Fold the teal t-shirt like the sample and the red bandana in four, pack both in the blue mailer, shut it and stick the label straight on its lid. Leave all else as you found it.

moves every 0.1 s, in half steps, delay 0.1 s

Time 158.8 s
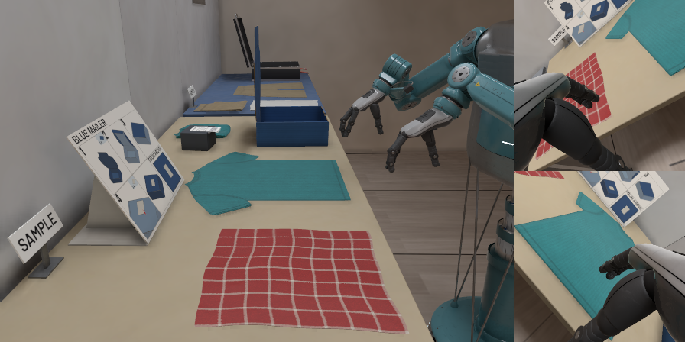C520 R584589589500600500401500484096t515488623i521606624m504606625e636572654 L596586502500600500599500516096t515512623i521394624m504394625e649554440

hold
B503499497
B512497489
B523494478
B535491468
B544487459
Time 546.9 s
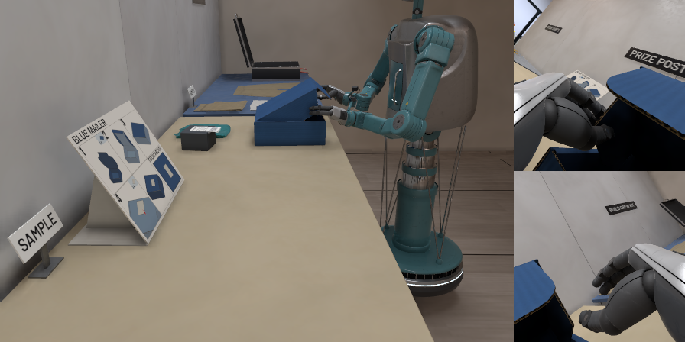C520 R565587762404512475472461588037t515522624i521574625m504573625e647585813 L553590676403498526524532592000t516460624i522445625m505449623e631593621

R481474548517488478500t500495500i500503500m500504500
R472470540519486476500
R466466534520486478500t500495500i500504500m500505500e488422552
R462462533520486478500e487422545
R460462529519486476500t500495500i500505500m500505500e489426536
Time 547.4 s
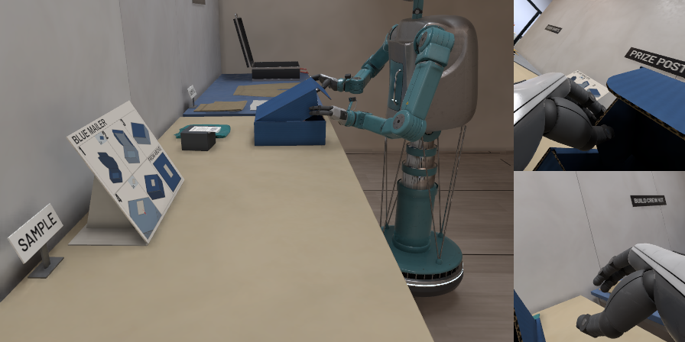C520 R559580773412535467453454576048t515515624i521578625m504578625e647566830 L553590676403498526524533592000t516460624i522445625m505449623e631593621

R460462526519486476500
R463460520519486476500t500495500i500505500m500504500
R467462516519486476500m500503500
R475464510517486478500t500496500i500504500m500504500
R483468504519486479500t500497500i500503500m500504500
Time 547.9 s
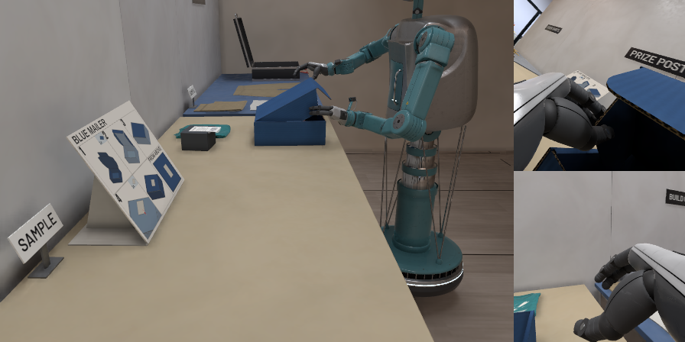C520 R550571778427559465434455560060t515510624i521584625m504584625e645549837 L553590676403498526524532592000t516460624i522445625m505449623e631593621

R488468495520486478500t500496500i500504500m500504500
R490466488519486476500t500496500i500504500m500504500
R491466481519486476500t500496500m500503500
R490468475519486476500t500496500i500504500m500504500
R490470469519486476500t500496500
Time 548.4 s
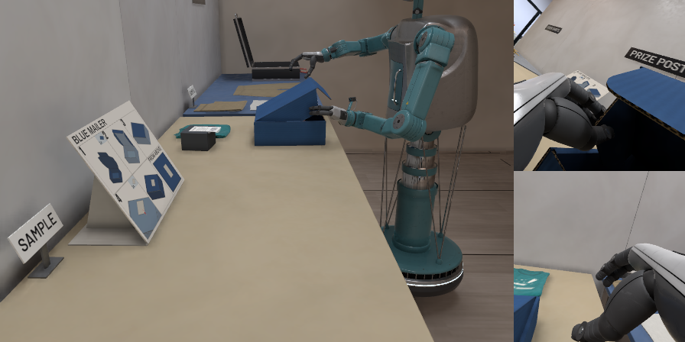C520 R547563776445578469419460543070t515504624i521589625m504589625e640542838 L553590676403498526524532592000t516460624i522445625m505449623e631593621

R491470465519486476500t500495500i500505500m500505500
R492474461519484476500
R492478458519484476500t500495500i500505500m500505500
R492482458520486478500
R492488455519486479500t500496500i500504500m500505500e432484459
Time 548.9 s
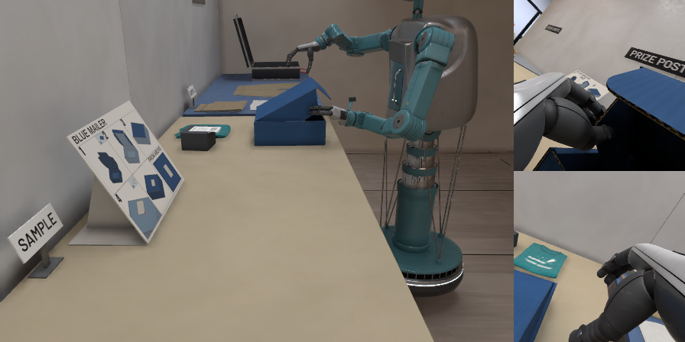C520 R546557766467592477407473526083t515498624i521596625m504596625e624541832 L553590676403498525524532592000t516460624i522445625m505449623e631593621

R498494449517486481500t500497500i500503500
R504498442516488482500t500496500i500504500m500504500 Lt493483492m500504497
R511502432513490482500i500503500m500503500
R517506421512492484500t501497500i500503500m500503500
R522510417513492485500t501497499i500502500m500504500
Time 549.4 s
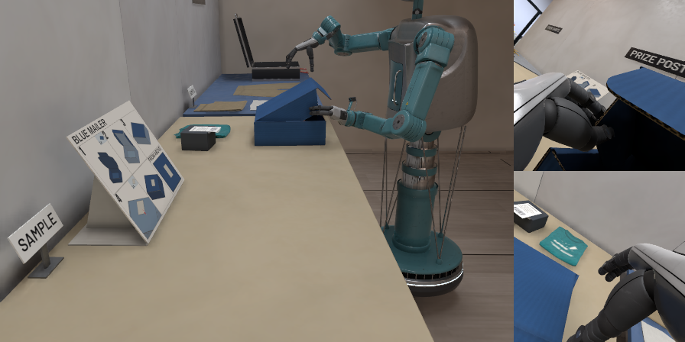C520 R547556751486598489402487512095t515492624i521602625m504601625e607538819 L553590676403498525524532592000t516460624i522445625m504450622e631593621

R523512415513490485500i500502500 L500500500
R522514423513490485500t500497499i500503499m500504500e453488430
R517516434511490485500e465482441
R512526448508494488500e477482457
R508538464i500501500e487494475
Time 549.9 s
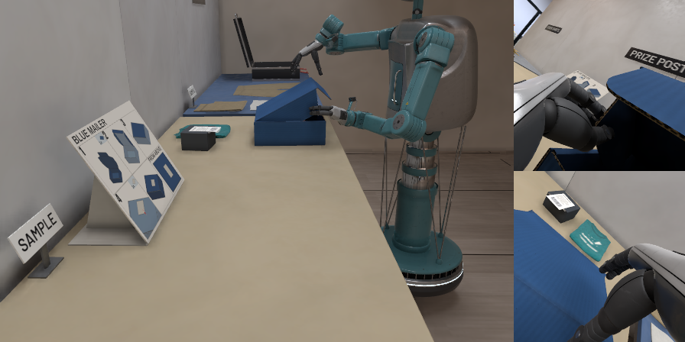C520 R553560732500600499400500503096t515488623i521605624m504606625e593535801 L553590676403498526524532592000t516460624i522445625m504450622e631593621

R505542477e495510487
R501538487e500518494
R501526493
R500512497
hold
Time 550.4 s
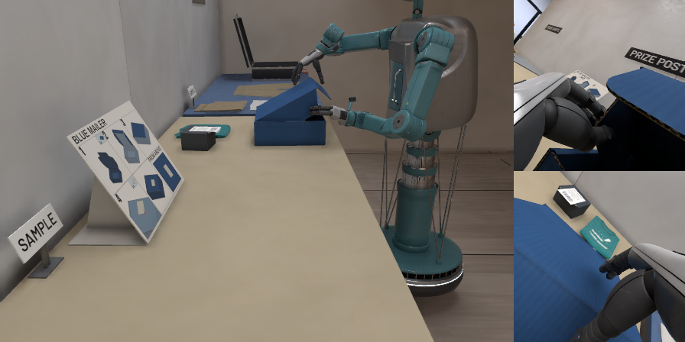C520 R554569727501600500400501503096t515487623i521606624m504607625e592536797 L553590676403498526524532592000t516460624i522445625m504450622e631593621

Lm500502499
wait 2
R501502501 Lt494477490i497519491m501504498
R501504501 Lt497482493i498515493m501503498
R501508501 Lt498494498i499505498m500501499
R501510501 Lt500501500i500499500m499500500
R501512501 L500500500t499501500i499499500m499499500
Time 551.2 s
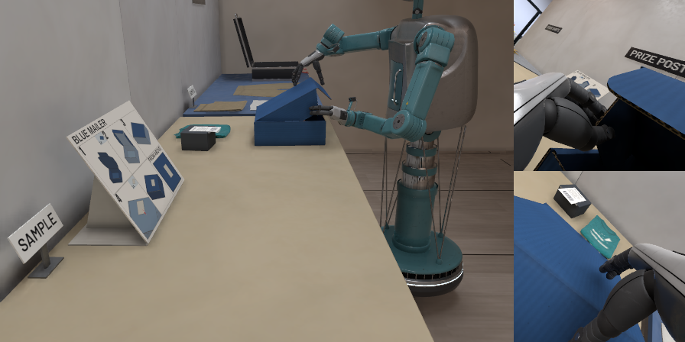C520 R554570727501600500400501503096t515487623i521606624m504607625e592537797 L553590676403498526524532592000t517461624i523445625m505450622e631593621

R503512500 Lt499500500
R503510500 L499500499t499500500m500499500
R501506501t500501500i500499500m500499500 L500500497t499501499i500498499m500497500
R501504501 L506500497t498509500i500491500m500490502
L514500497t498504499i500496500m500495502
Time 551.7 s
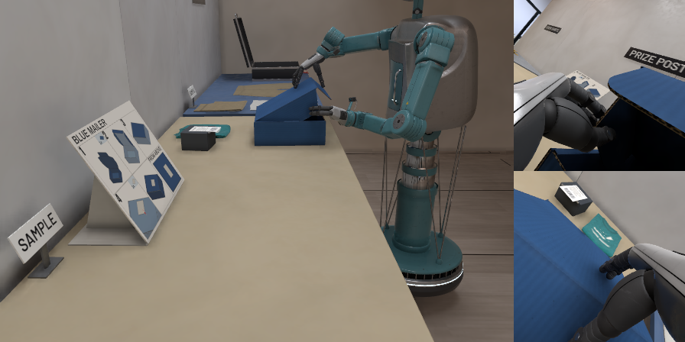C520 R555573727501600500400501503096t515488623i521606624m504606625e592539797 L553590675403498526524533591002t517463624i522443625m504448622e631593621

L539498495t498508500i500493501m500491503
L558496490t499503500i499498500
R500500500 L544494475493504499500t500507500i499494500m500491501
L515492457484508499500t500502500i499498500m500496500
L495490434477510501500t500504500i500496500m500494500e503454416
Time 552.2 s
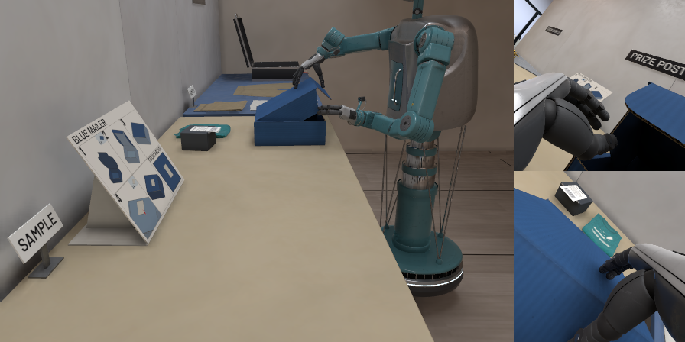C520 R555573727501600500400501503096t515489623i521605624m504606625e592539798 L563589673404500527525535590020t515471624i521435625m504437625e636593616

L490488418476512503500e503438405
L488490430475512501500
L486494450473512500500
L481498464473512500500
L479500470473514500500
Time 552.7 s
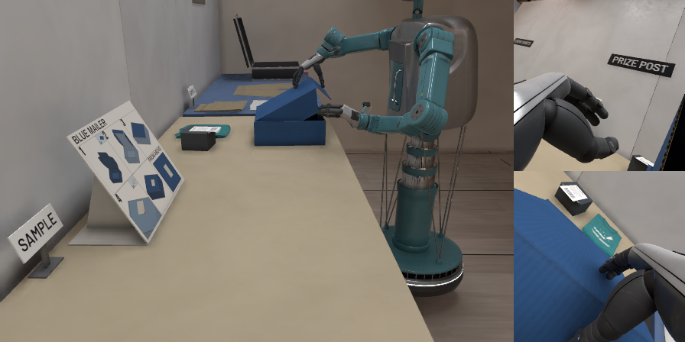C520 R555573727501600500400501503096t515488623i521605624m504606625e592539798 L561587656407506536534554577029t515475624i521431625m504431625e637579595

L475500474472514501500
L469500477470514500500
L467500480470512500500
L465500482472512501500
L465498485472514501500
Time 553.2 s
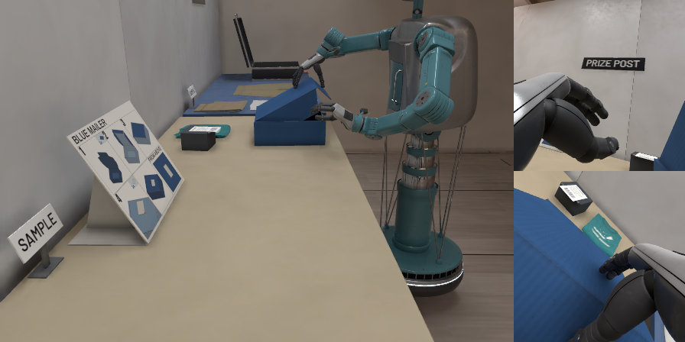C520 R555573727501600500400501503096t515488623i521605624m504606625e592539798 L553587650412517545542571556029t515475624i521431625m504431625e637568586

L464498489472514499500
L464500492472514499500
L464500495470514500500
L466502499470514500500
Rm500500501 L466502502472514501500
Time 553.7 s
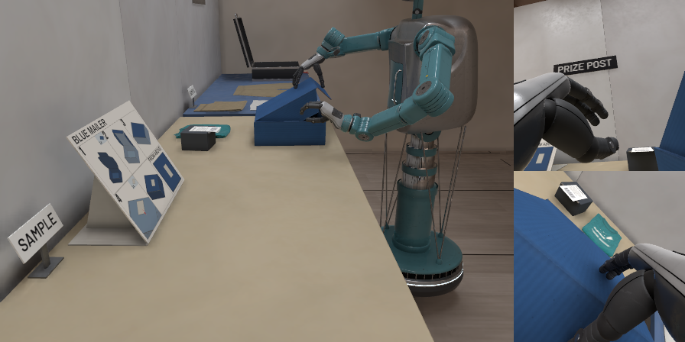C520 R555573727501600500400501503096t515488623i521605624m504606625e592539798 L544587648418529550547583530029t515475624i521431625m504431625e634561583

L466504502472514501500
L466508502472514499500
L466510502472514499500
L465512503472514501500e475486504
L464514507472514501500
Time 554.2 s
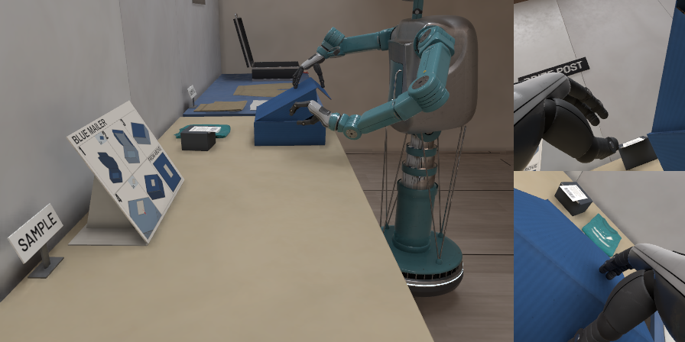C520 R555573727501600500400501503096t515488623i521605624m504606626e592539798 L535589648425542551549587501029t515475624i521431625m504431625e630557583

L464514507472514499500
L468514509474512498500
Rm500499499 L471512508477510501500e461476510
L478512510483508501500e455464511
L483506504487504499500e464464507
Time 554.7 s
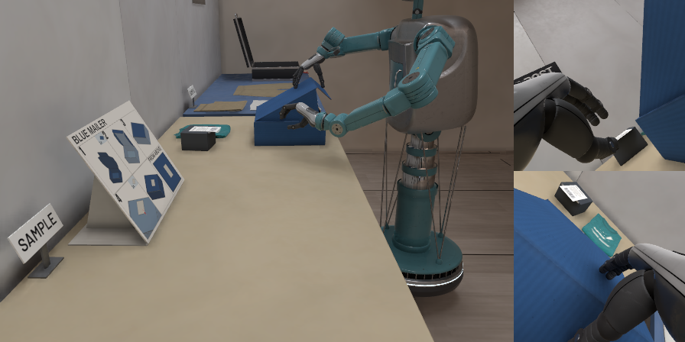C520 R555573727501600500400501503096t515488623i521605624m504606626e592539798 L527594650430553548547584474029t515475624i521431625m504431625e622554585

L492504500493502499500e480480504
hold
hold
hold
hold
hold
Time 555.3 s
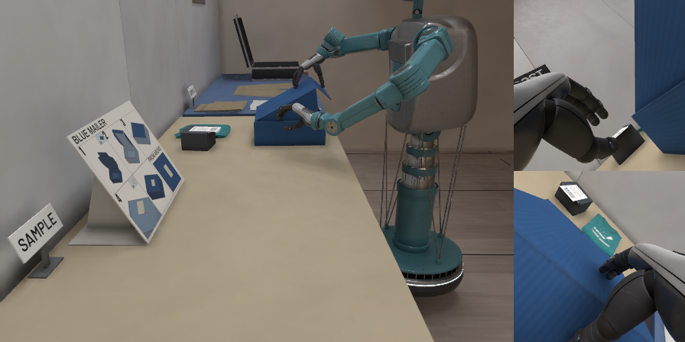C520 R555573727501600500400501503096t515488623i521605624m504606625e592539798 L524595651431556546546583468029t515475624i521431625m504431625e617549586

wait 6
Rm500500501
hold
hold
hold
R500502500t500502501i500498501m500497500
R500504500500500503500
R501508499500500506500
R501510499500502508500t500504501i500498501m500496500
R500512500501502511500t500502501i500497501m500499500
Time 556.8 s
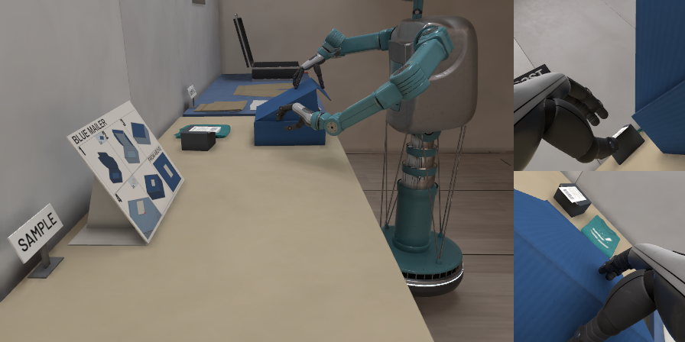C520 R555574727498600500400498503096t515489623i521604625m504604625e592540798 L524595651431556546546583468029t515475624i521431625m504431625e617549586

R501514501501500514500t501506502i500494502m500498501
R501516501501500517500m500499500
R503516500501500517500t501507502i500495501m500497500
R500514500501500514500t500506501i500496500
R500514500501500514500t500505501
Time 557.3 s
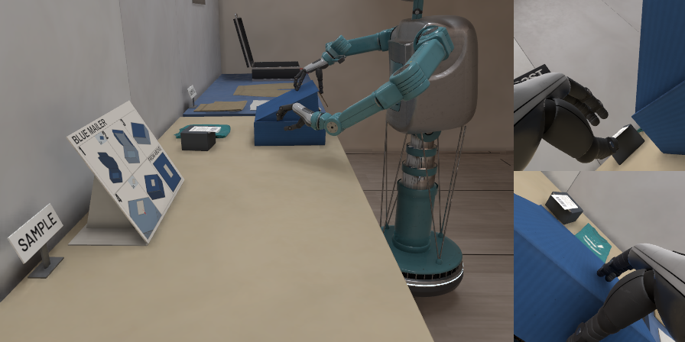C520 R555577727484599501401484503091t515493625i521598627m504601626e594543799 L524595651431556546546583468029t515475624i521431625m504431625e617549586

R499514499501500514500t500505501i500498500m500499500
R500514500501500514500t500505501i500497500m500498500 L500500500
R500514500501500514500
R500516500501500514500m500498500e503506503
R500516500499500513500t501504501i500498500
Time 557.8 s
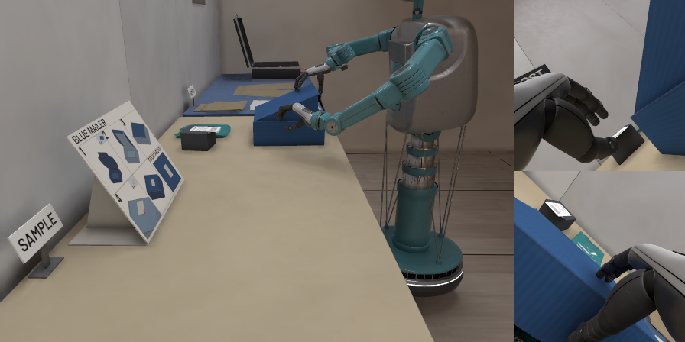C520 R555580727472596502404472503085t515496625i521594626m504598625e595546799 L524595651431556546546583468029t515475624i521431625m504431625e617549586

R500516500499500513500m500499500
R503518500500500508500m500499500
R503516500500500508500
R503510500i500499500
R503508500500500503500
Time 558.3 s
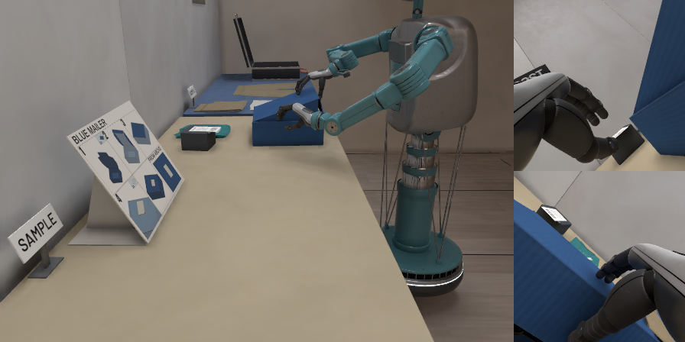C520 R555584727463593501407463503082t515498626i521593626m504597625e596548799 L525595651431556546546583468029t515475624i521431625m504431625e617549586

hold
R500504500
Rt500502500
hold
Ri500498500
Rm500499500
Rt500503500
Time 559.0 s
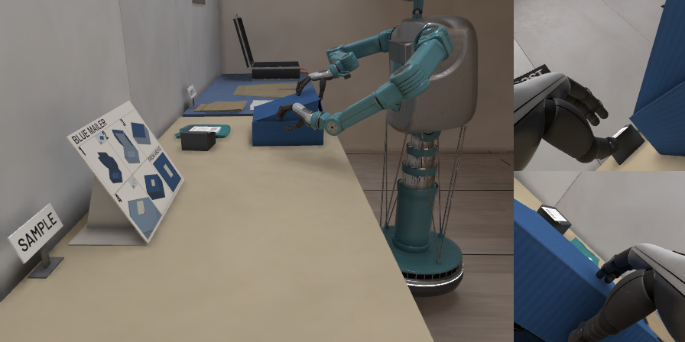C520 R555585727463593501407463503081t515498625i521593626m504596625e596549799 L524595651431556546546583468029t515475624i521431625m504431625e617549586

Ri500498500
Rm500499500 L500498500i500499500m500499500
Rt501504500i500497500m500498500 L494492500498500496500t501496500i500502500m500501500
L489482503494500492500t500498500i500501500
Ri500496500 L482468505491498486500t500497500m500501500
Rt500505501i500496500m500498500 L476460508489498482500t501492498i499505499m500503499
Rt500506501 L472458515486498479500t500498500i500503500m500504500
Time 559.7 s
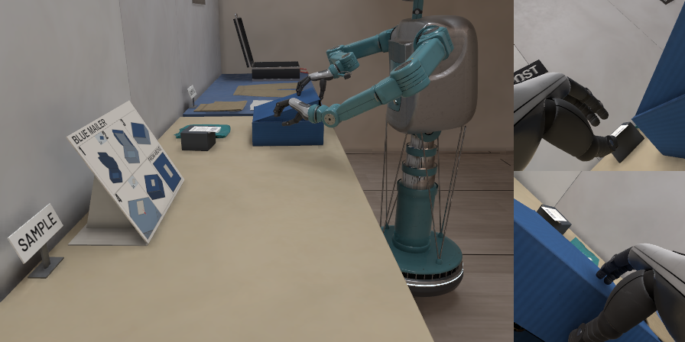C520 R555585727463593501407463503080t515499625i521592626m504595625e596549799 L522590651435563543553578465026t515472624i521432625m504431625e616547585

L469460523485498475500t500495499i500503499m500502500e471454508
Ri500496500 L469470531485500475500t499501501i500501501m500502501e451436521
L466482534486500477500m501500500e442424534
Rm500499500 L462494541488500481500t501492498i500506499m500503499e436424550
L458496549488498484500t500499500i500502500m500504500e430428566
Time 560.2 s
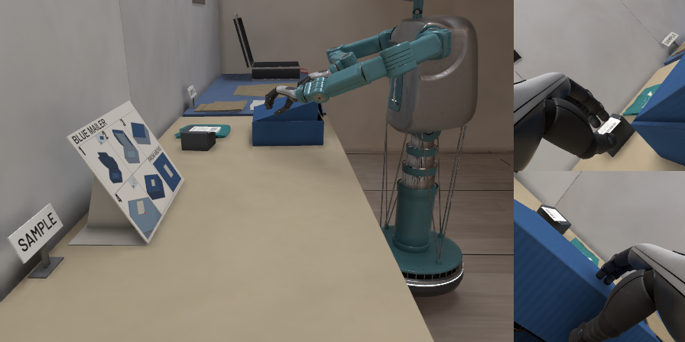C520 R555585727463593501407463503078t515500625i521591625m504593625e596549799 L514583659450580533567560457019t515469624i521436625m504435625e607534589

Rm500499500 L459498557488498484500t500498501i500503500e432430578
L456498563488498484500i500502501m500503501
L459496568489498482500t500498501i500503500m500504500
L464498573489498482500t500494498i500505499m500503499
L465496571489498485500t500498500i500502500m500501500
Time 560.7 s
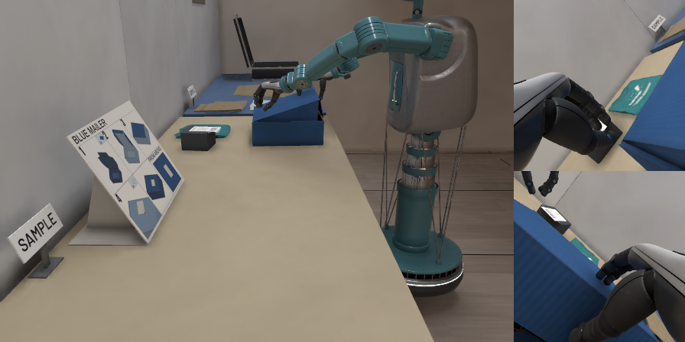C520 R555585727463593501407463503077t515500625i521591625m504593625e596549799 L504583675463590525576544452010t515465625i521441625m504440625e591517610

L469500569491498489500t500498499i500501500
L472506569494498492500t501493498i500504498m500502499
L472514572495498493500t500498500i500503500m500504500
L476520570496500496500t500499501i500503501m500504500
L482526567496500496500t499501502m500503501
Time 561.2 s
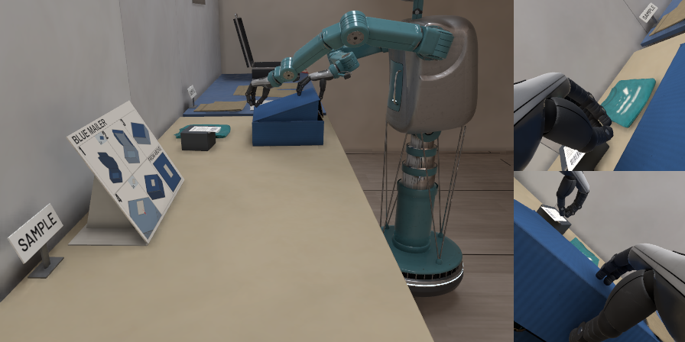C520 R555585727463593501407463503077t515500625i521591625m504593625e596549799 L496585693472594518580534450000t516460623i521445625m504443625e583512637

L488530552t499498501i500504500m500504500
L495532538499500499500t500496500m500505500
L498532523499500499500t500494498i500505498m500502499
L499528513t502486494i499510496m500504498
L500516506t502482492i499513494m500505497
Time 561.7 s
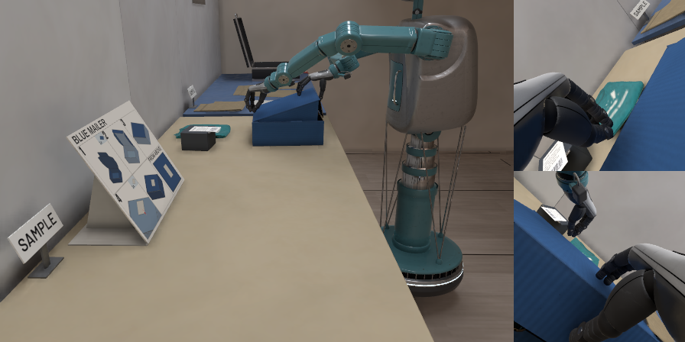C520 R555585727463593501407463503077t515500625i521591625m504593625e596549799 L495593704474595517580531449000t515458624i521448625m504448625e581521652

Lt501491497i499508498m500502500
L500500500t501498500i499503499m500499501
Lt501499500
Lt501498499i500502499
hold
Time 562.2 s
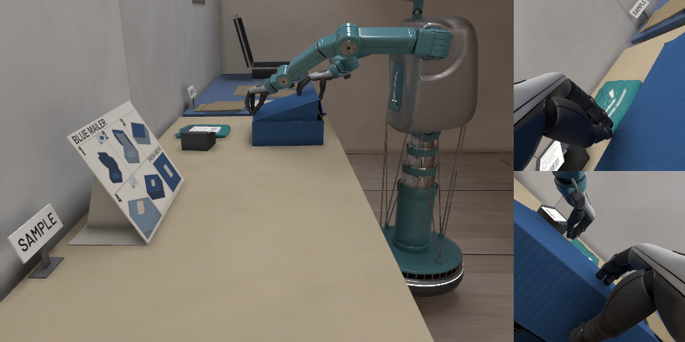C520 R555585727463593501407463503077t515500625i521591625m504593625e596549799 L495594705474595517580531449000t514458624i521449625m504449625e581522653

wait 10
Ri500496501 Li499503499
hold
hold
hold
L500502500500502500500
L501504499500504500500
L501504499500506500500
L503504500500508500500
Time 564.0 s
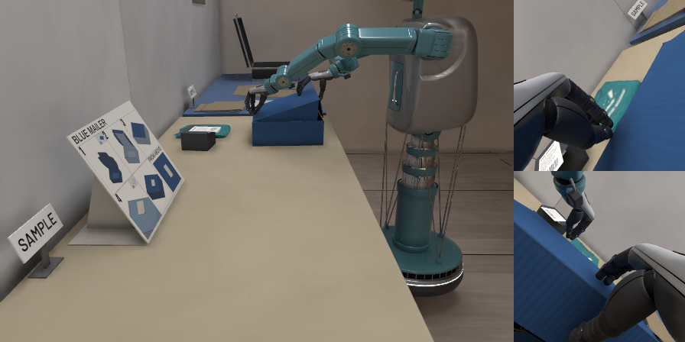C520 R555585727463593501407463503076t515500625i521590626m504593625e596549799 L495595704474595517579531448000t514458624i521449626m504449625e581523652

Rt501505500 L503506500500506500500
L500506500
hold
Rm500499500 L500508500t502489496i499508497m500503498
Lt503479490i498515493m501507496
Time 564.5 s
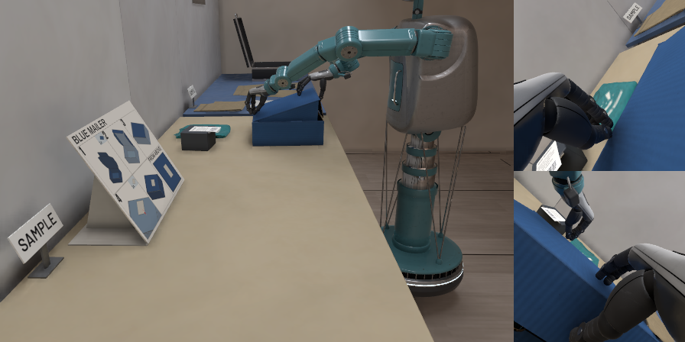C520 R555585727463593501407463503076t515501625i521590626m504593625e596549799 L495595704475595518578531445000t514457623i521449626m504448625e581525650

L500508500t504473486i498519490m501509495
Rt500503500i500497500 Lt503481491i499515493m501506497
Rt500502500 L500506500t503490495i502509496m500503499
Ri500498500 Lt502498499i502503499m499500500
Rt500501500i500499500m500501500 L500506500t501503500i501500500m499499500
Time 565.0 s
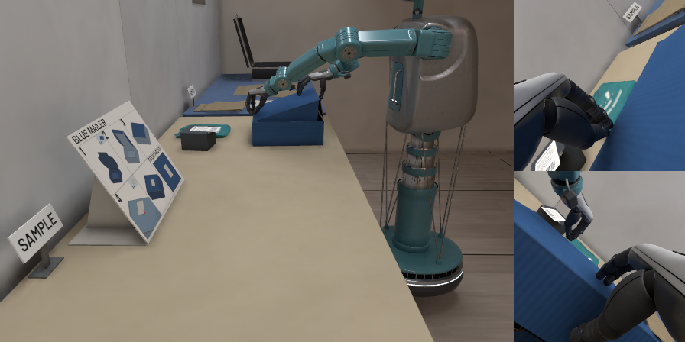C520 R555585727463593501407463503076t515500625i521590626m504592625e596549799 L495596704474595518578531445000t513454622i522449625m504449625e581526650

Lm500499500
Rt501500500i500499500 L501508501t501494497i499506498m500502499
Ri500499500 L501508501t502484492i498514494m501506497
L501508501t503478488i498517491m501509495
L501508501t503481490i497515492m501508496
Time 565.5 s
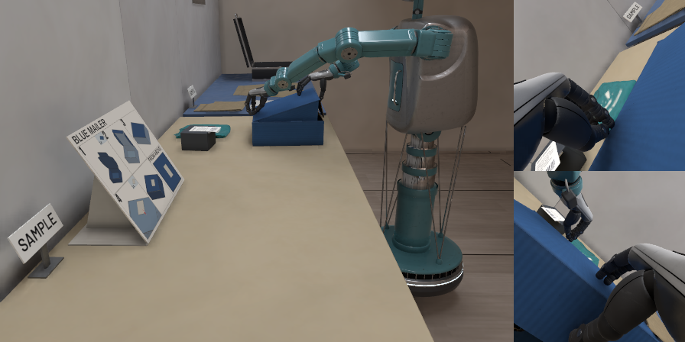C520 R555585727463593501407463503078t515499624i521591626m504593625e596549799 L495596704474595518578531445000t514452620i524451625m504448624e581526650

Rt500501500 L499500499500500500500t503487495i498511495m500506498
Ri500499500 L499496499500500500500t506491497i504509497m501505498
Lt506491498
R500500500 Lt503497500i498503499m501504498
Lt502502501i497500500m500502499
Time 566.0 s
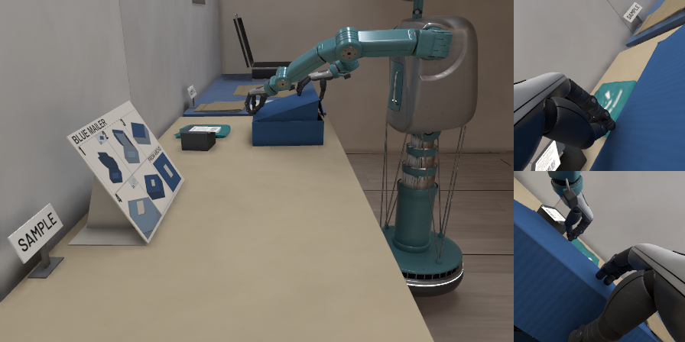C520 R555585727463593501407463503079t515498624i521591625m504593625e596549799 L495596704474595518578531445000t513451621i524454624m504447625e581526650

Li498500500m500502499
L499502499t502504502i499499501m500501500
Ri499500500 L500502500
Lt502504501i501500500
L500504500
Ri501500500 L500506500t502501500i500502499m501502499
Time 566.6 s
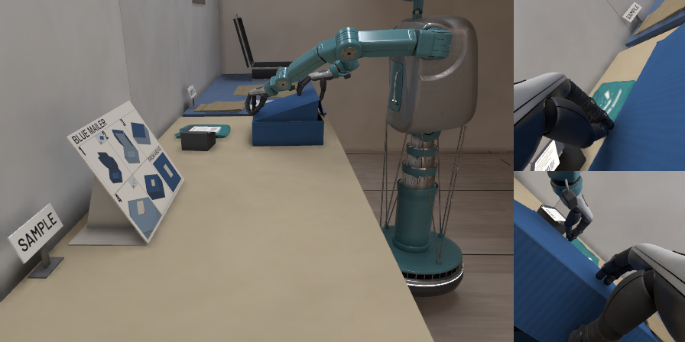C520 R555585727463593501407463503079t515498624i521591625m504593625e596549799 L495596704475595518578531445000t512453622i522451625m503447626e581526650

L501508501t502500500
Rt500501500 Li499503499
L501510501t502500501i499503499
Lm500502498
Lt503499501i499503499
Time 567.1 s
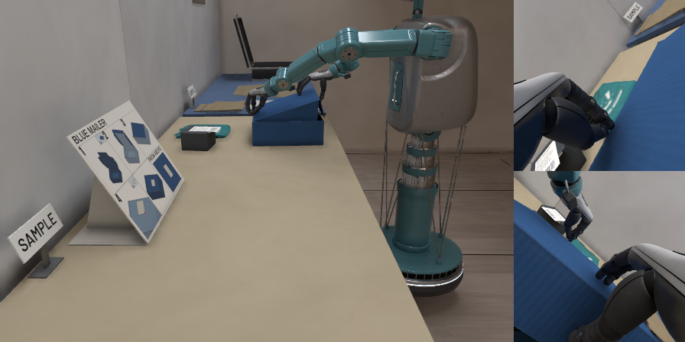C520 R555585727463593501407463503080t515498624i521591625m504593625e596549799 L495596704474595518578532446000t512453621i522451625m504447626e581526650

Li498503499
Lt502502501i499501499m500502499
Lt503500500i499503499m500503499
Lt504499501m501503499
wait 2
R497500500 Li499505498m500504498
Lm500505498
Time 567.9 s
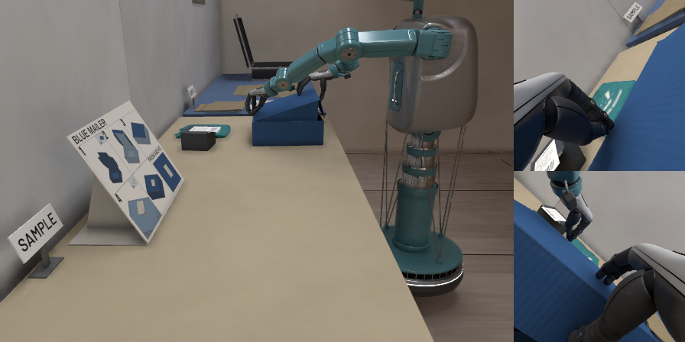C520 R555585727463593501407463503080t515497624i521591625m504593625e596549799 L495597704474595518578532446000t512451622i522450625m504446626e581527650

R494498500t500503501i500501500
R492498500
R492498500t500504501
R492500500t501506501 L503510500
R490500502t501507500
R489500501t501504501i500499500
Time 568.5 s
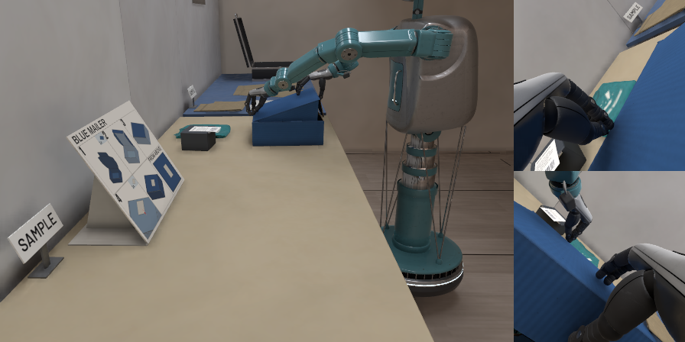C520 R554584727463593501407463503081t515496624i521592625m504593625e596549799 L495597704474595518578532446000t512451622i522450625m504446626e581527650

R489502501t500506501i499497500m500498500 L501510501
R489502501t500504500i500501500m500499500
R490502502t500505500
R492502500t500505500i500502500
R492502500t500506501
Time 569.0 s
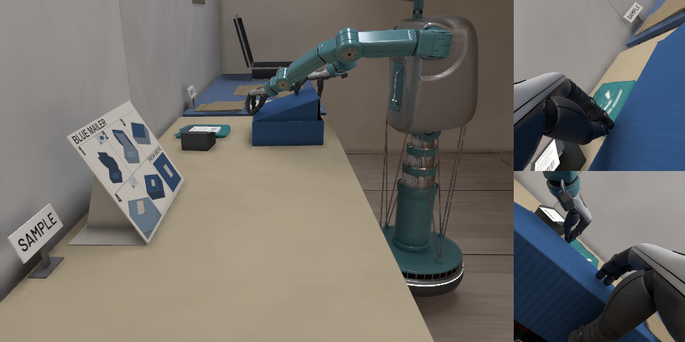C520 R552584727463593501407463503079t515498624i521592625m504592625e596549800 L495597704474595518578532446000t512451622i522450625m504446626e581527650

Rt500507501
hold
Rt500507501
Rt500507501
Rt500508501
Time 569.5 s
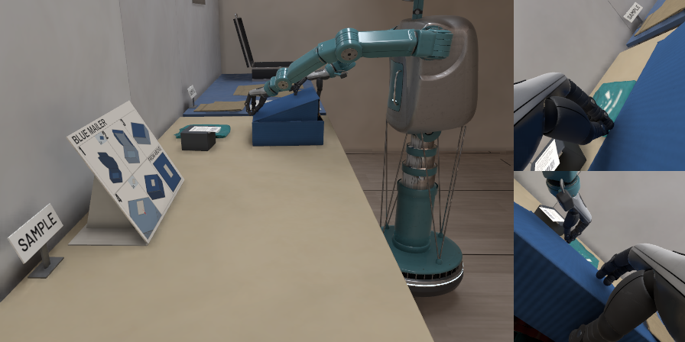C520 R551584727463593501407463503078t515499624i521592625m504592625e596549800 L495597704474595518578532446000t512451622i522450625m504446626e581527650

hold
Rt501507500
hold
hold
hold
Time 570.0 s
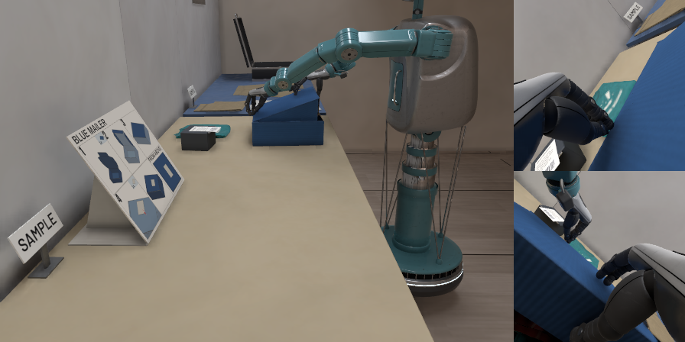C520 R551584727463593501407463503075t515502624i521592625m504592625e596549800 L495597704474595518578532446000t512451622i522450625m504446626e581527650

R497504500
R497508500
R499512501t501504501
R500514500
R500516500m500501500
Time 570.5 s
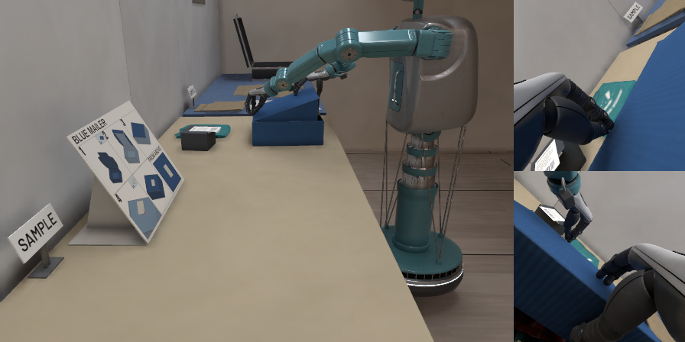C520 R552585727463593501407463503075t515503624i521592625m504592625e596549800 L495597704474595518578532446000t512451622i522450625m504446626e581527650

R500518500
R503520500t500503500
R503522500
R503522500t500503500m500499500
R503518500500500497500t500501501i500501500m500501500
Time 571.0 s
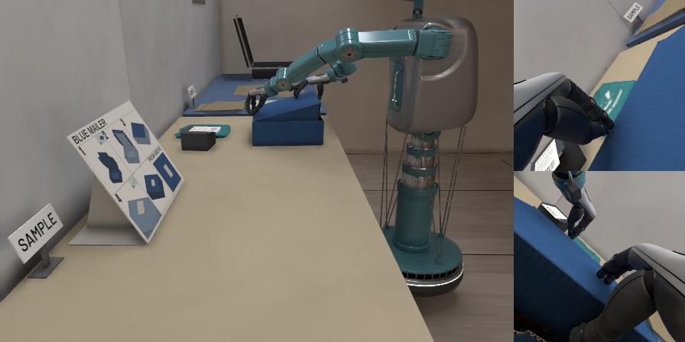C520 R552589727462593501407462503078t515501624i521593625m504594625e597551800 L495597704474595518578532446000t512451622i522450625m504446626e581527650

R503510500500500492500i500502500 Lt503500500i499503499
R503504500499500486500t500500501i500503500m500502500e497490500
R503500500499500483500t501500500i500503500m500502500 Lt504499500i499504498
R503498500499500483500t501499500i500505500m500503500 Lt504498500i499505498
R504500501499500483500t501498500i500505500m500503500 Lt504496499i499506497m501505497
